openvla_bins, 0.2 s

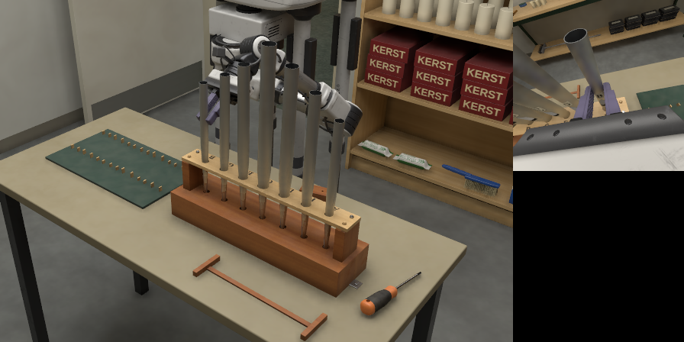R -120 -128 1496, -53 79 -31, -79 -33 52, 19. Base. Camera 933, 1 -86 -51

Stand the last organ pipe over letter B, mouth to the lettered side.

128 131 129 128 128 128 31 128 128 128
